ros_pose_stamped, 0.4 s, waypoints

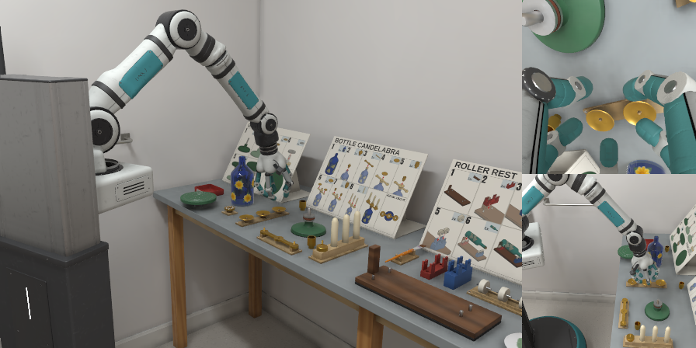R 632 -232 124, 24 -8 -97, 17 99 -4, 54, tips 0 -37 147, 32 -10 147, 20 28 147, -20 28 147, -32 -11 147. Camera -773 -975 601, 84 48 -25, 50 -87 1
pose: {position: {x: 0.6316, y: -0.2317, z: 0.1245}, orientation: {x: 0.080, y: 0.989, z: -0.028, w: 0.124}}
gripper: {position: 0.0542}
thumb: {thumb_x: 0.0000, thumb_y: -0.0366, thumb_z: 0.1471}
index: {index_x: 0.0319, index_y: -0.0104, index_z: 0.1469}
middle: {middle_x: 0.0202, middle_y: 0.0278, middle_z: 0.1469}
ring: {ring_x: -0.0202, ring_y: 0.0277, ring_z: 0.1469}
little: {little_x: -0.0320, little_y: -0.0106, little_z: 0.1468}

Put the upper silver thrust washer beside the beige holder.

pose: {position: {x: 0.6467, y: -0.3506, z: 0.1088}, orientation: {x: 0.084, y: 0.996, z: -0.001, w: 0.001}}
gripper: {position: 0.0491}
thumb: {thumb_x: 0.0000, thumb_y: -0.0327, thumb_z: 0.1471}
index: {index_x: 0.0319, index_y: -0.0101, index_z: 0.1466}
middle: {middle_x: 0.0189, middle_y: 0.0264, middle_z: 0.1469}
ring: {ring_x: -0.0190, ring_y: 0.0264, ring_z: 0.1469}
little: {little_x: -0.0318, little_y: -0.0102, little_z: 0.1465}
